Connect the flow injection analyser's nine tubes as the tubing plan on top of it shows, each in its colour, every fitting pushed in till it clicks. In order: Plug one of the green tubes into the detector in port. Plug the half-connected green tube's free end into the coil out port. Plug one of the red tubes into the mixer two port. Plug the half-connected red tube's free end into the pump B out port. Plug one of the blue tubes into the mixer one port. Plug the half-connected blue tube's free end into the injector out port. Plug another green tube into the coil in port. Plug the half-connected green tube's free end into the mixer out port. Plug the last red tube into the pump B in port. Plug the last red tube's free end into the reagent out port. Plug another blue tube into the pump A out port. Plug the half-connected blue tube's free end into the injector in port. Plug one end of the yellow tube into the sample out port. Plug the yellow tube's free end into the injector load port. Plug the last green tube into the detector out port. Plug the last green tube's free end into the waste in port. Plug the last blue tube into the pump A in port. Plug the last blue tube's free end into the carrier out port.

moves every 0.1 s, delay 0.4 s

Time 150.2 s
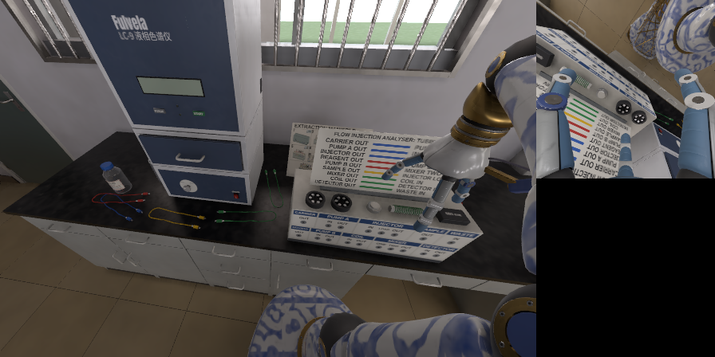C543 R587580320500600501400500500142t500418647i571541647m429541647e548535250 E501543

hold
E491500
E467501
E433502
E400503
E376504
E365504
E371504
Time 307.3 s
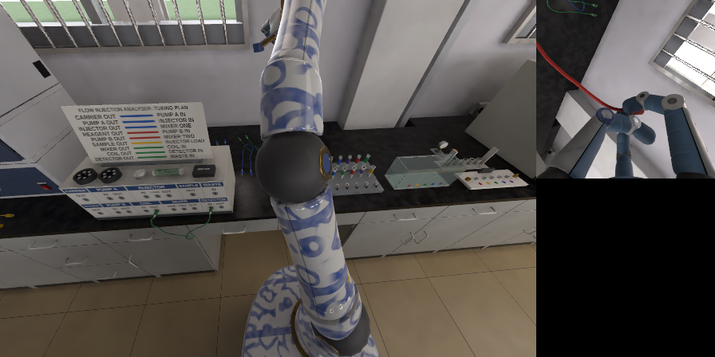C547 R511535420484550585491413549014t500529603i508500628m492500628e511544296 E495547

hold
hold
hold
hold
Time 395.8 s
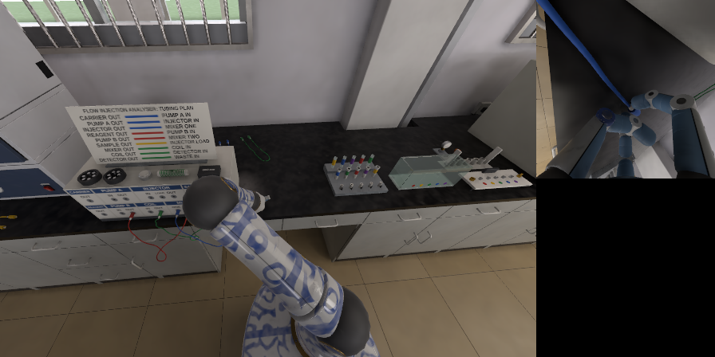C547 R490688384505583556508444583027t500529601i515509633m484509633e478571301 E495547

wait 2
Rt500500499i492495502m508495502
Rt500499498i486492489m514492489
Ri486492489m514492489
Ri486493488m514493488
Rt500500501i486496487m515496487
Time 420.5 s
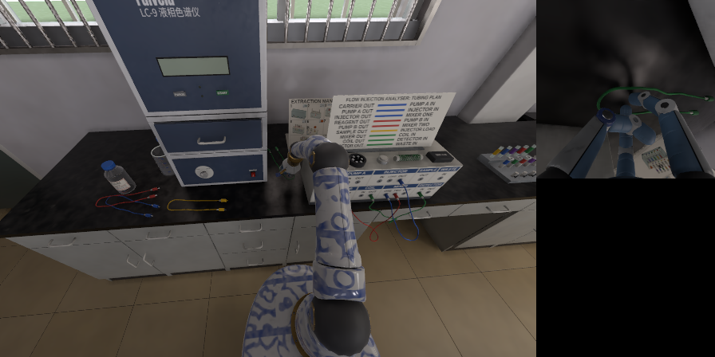C547 R530685431493593536483463591021t500529602i511508647m489508647e542582341 E495547

R494501462491500498500
R495501462491500498500i502499501
R497501462491500499500
R499501461491500499500
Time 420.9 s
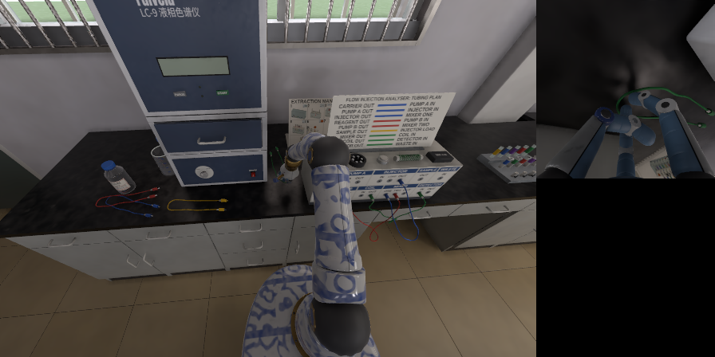C547 R527684420495596528482471594021t500528601i511507646m489508647e539574338 E495547

R500501461491500499500
R500501462492500499500
R501501462492500499500t500500499i494504499m501505499
R502500461492500498500i491505498m502508498
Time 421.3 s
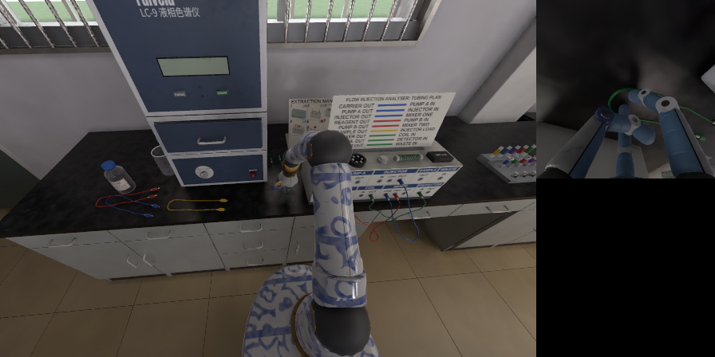C547 R525684404497598518481482597022t500528602i515505647m488505647e537568333 E495547

R502500462492500498500i491505498m502509498
R502500463492500499500t500500501i496501499m500501500
R503499467493500499500i503498500m498497501
R502498475495500499500i505496501m498495501
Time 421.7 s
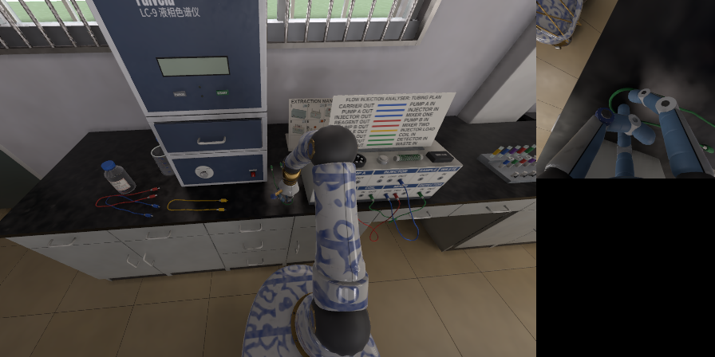C547 R525684388498600507481492598021t500528602i515505647m488504647e536562328 E495547

R500491490i505497501
R500482503498500500500t500500498
R500473508
R500468507
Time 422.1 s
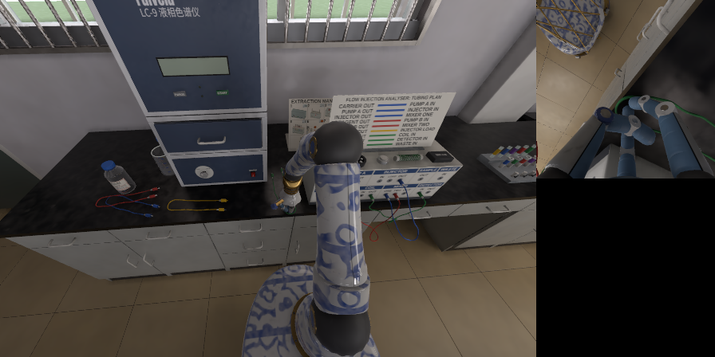C547 R526684372500600497481503598021t500528602i506511645m489511646e536557324 E495547

R500469504
R500475502
R500486501t500500501
R500495501t500500502
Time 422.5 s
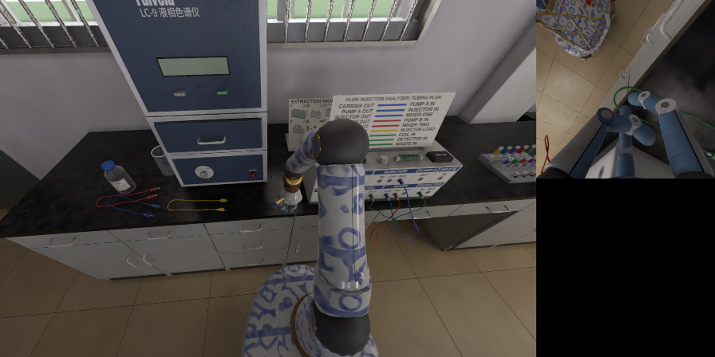C547 R526677369501600493481507598021t500528601i511507646m488507646e536554320 E495547

hold
R500500500
R500500501t500489516i492495489m509495489
R500501510503501500500t500467529i497498487m505498487
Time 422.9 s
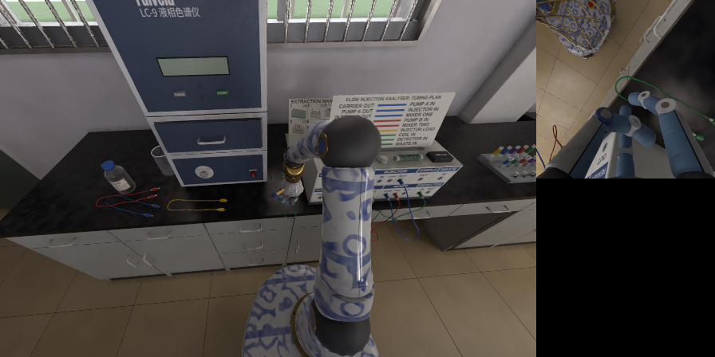C547 R526667370501600493481507598021t500528601i511507646m488507646e537550315 E495547

R500502521507501501500t500465525i503502489m497502490
R500504531510500502500t500471513i509506495m491506495
R500505539512500502500t500481508
R501506545514501502500t500488503
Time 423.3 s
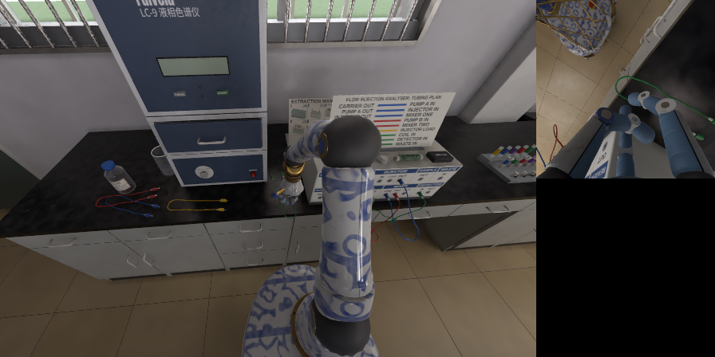C547 R526667370501600493481507598020t500527603i511507646m488507646e537550315 E495547

R501506548515501503500
R500505545514500503500i501500500
R499506541513500502500
R498506535510500501500
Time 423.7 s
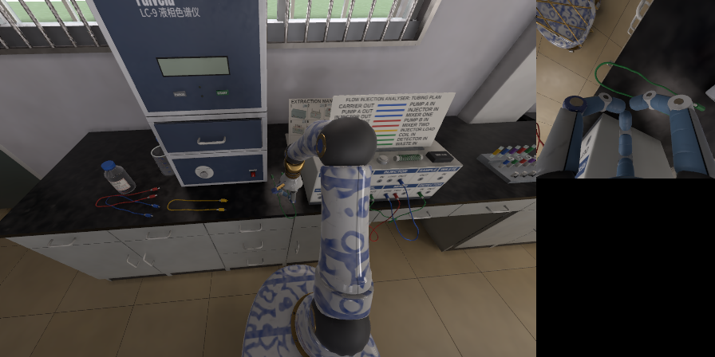C547 R526668383499600506482494598013t500488631i514508633m486508633e537553319 E495547

R497506532508500501500
R496507530508500502500
R496507530507500502500
R496507529506500501500
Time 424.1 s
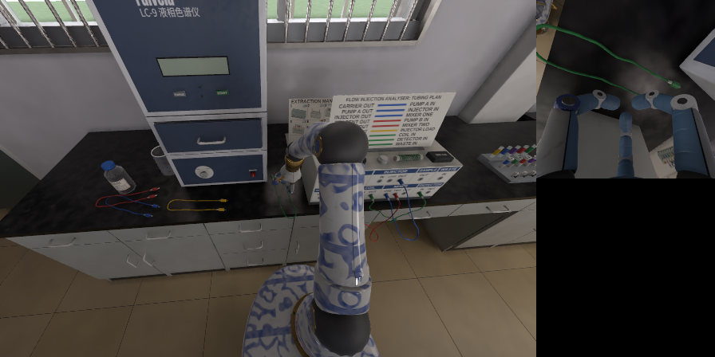C547 R526671402496597524483476595020t500482632i516509633m484509633e538558325 E495547

R495507529506499501500
R496507527506499501500
R497506523505500501500
R498504513503500500500
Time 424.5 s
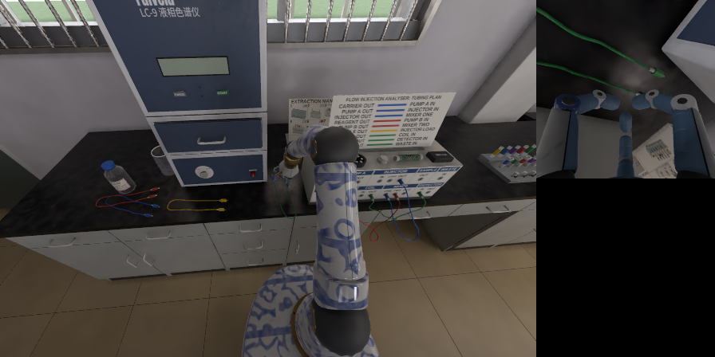C547 R524673416494594534484466593020t500482632i516509633m484509633e538565331 E495547

hold
hold
hold
Rt500505505
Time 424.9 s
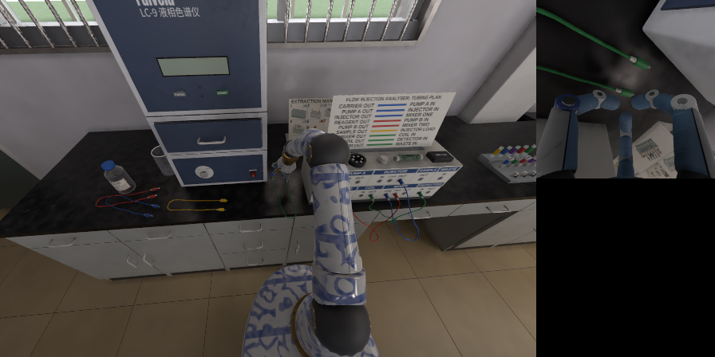C547 R523676426492592539483460590020t500482632i516509633m484509633e537573336 E495547

Rt500512505
Rt500518496
Rt500523486
Rt500522484
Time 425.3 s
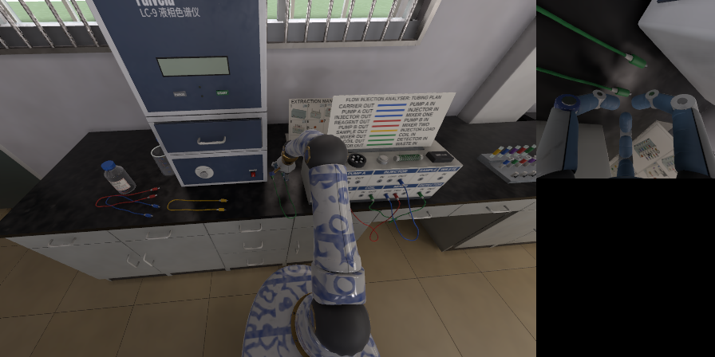C547 R522677428492591541483458589020t500482632i516509633m484509633e537573337 E495547

Rt500520482
Rt500518480
Rt500513483
hold
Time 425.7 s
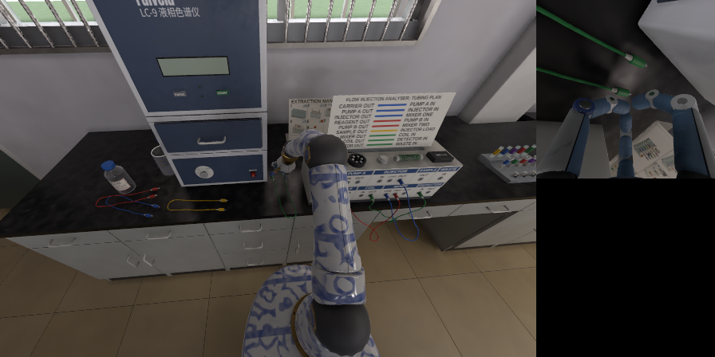C547 R522677428492591541483458589010t500498633i516509633m484509633e537573337 E495547

Rt500502496
hold
hold
R502507497500499500500
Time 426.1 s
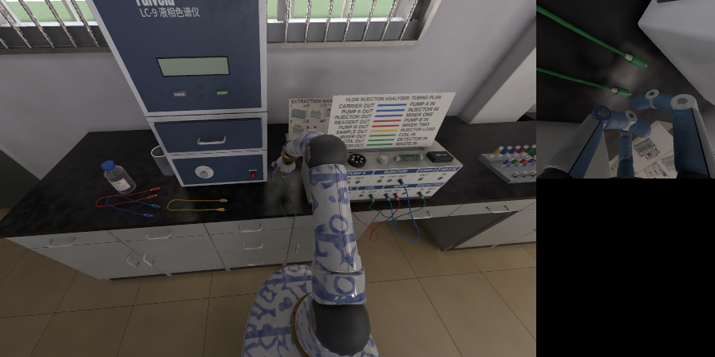C547 R522677428492591541483458589026t500526606i516509633m484509633e537573337 E495547

R504515495500498500500
R505520495500498500500
R503521496500498500500t500500499
R501518497t500500498
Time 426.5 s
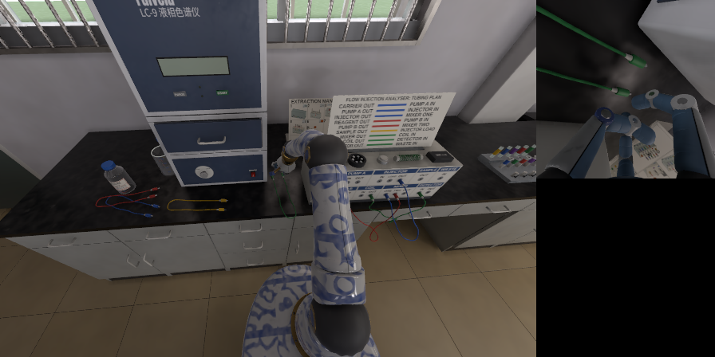C547 R522677428492591541483458589027t500528602i516509633m484509633e537573337 E495547

R501513499
R501507499
R500502500t500500501
hold
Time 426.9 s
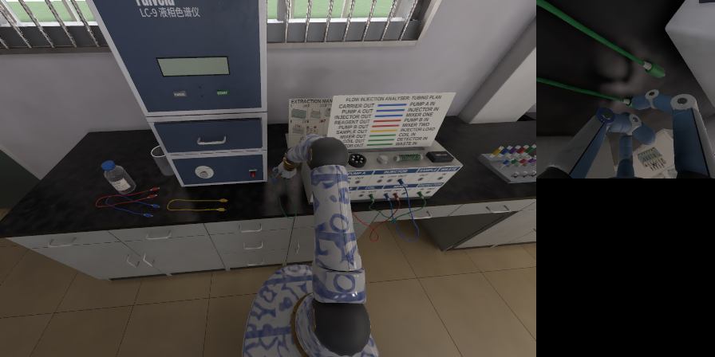C547 R524684427491591541481458589027t500528602i516509633m484509633e539576339 E495547

Rt500500502
hold
hold
Ri492495502m508495502
Rt500500498i486492490m513492490
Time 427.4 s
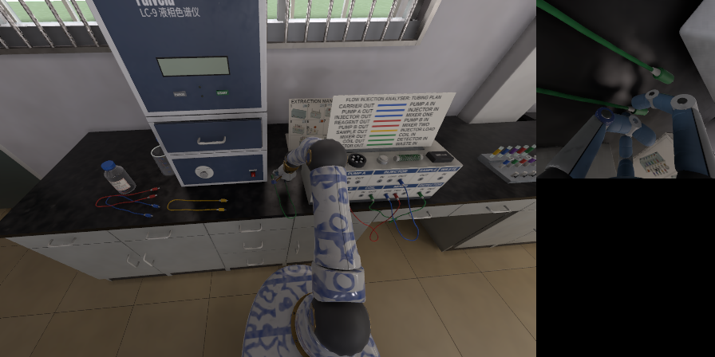C547 R524688426491591541481458589027t500528601i516509633m484509633e539578340 E495547

Ri486492489m514492489
Ri486493487m513492487
Ri486496487m514495487
Rt500500501i485498487m515498487
Ri485500488m515500488
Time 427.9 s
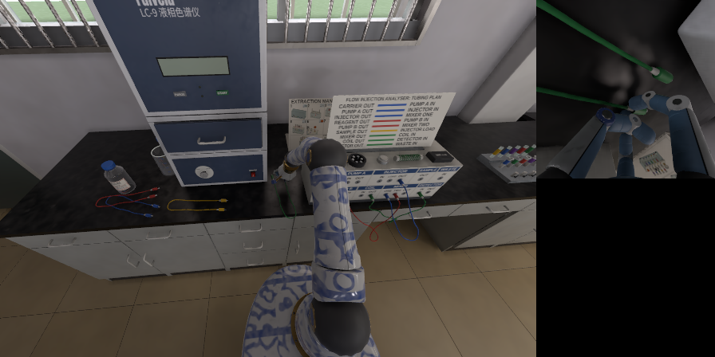C547 R524688426491591541481458589017t500528602i509505632m491505632e539578340 E495547

Rt500500501
Rt500500501
hold
hold
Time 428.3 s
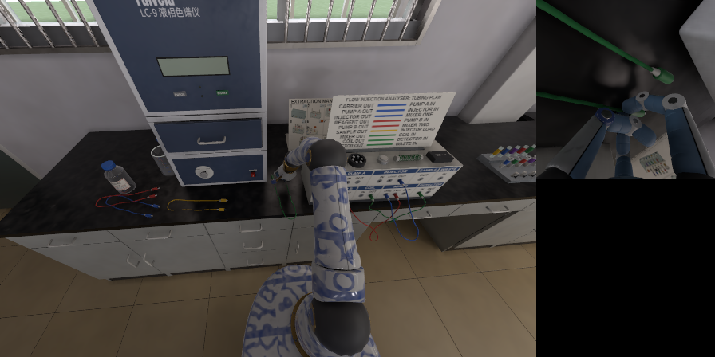C547 R524688426491591541481458589014t500528601i508500627m491500627e539578340 E495547

R500487499
R500474498
R501464497501501500500
R501461496501502501500
R500452497502503501500
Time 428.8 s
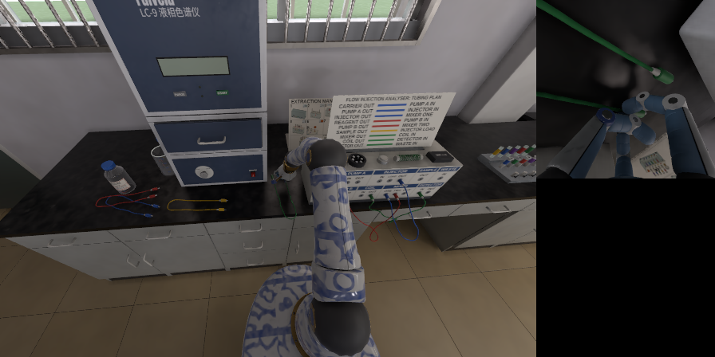C547 R524688426491591541481458589014t500528602i508500626m491500626e539578340 E495547

R501445496503505500500
R501440497503506500500
R500439497503506500500
R500439497504505500500
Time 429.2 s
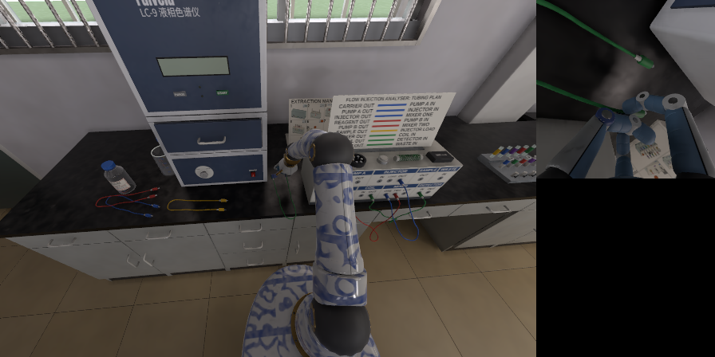C547 R524674425491590542482457588014t500528602i508500626m491500626e539569334 E495547

R501441497505505500500
R501443498505505501500
R501445499506505500500
R501445500507504500500
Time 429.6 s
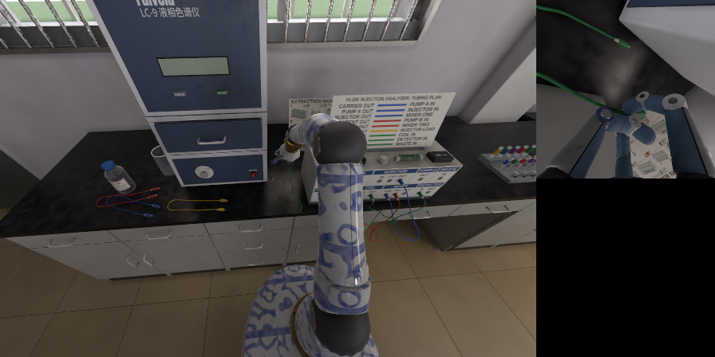C547 R524649424494588547489452587014t500528602i508500626m491500626e537556323 E495547

R500445500507504500500
R501446500507504500500
R501445500507504500500
R501446500507504500500
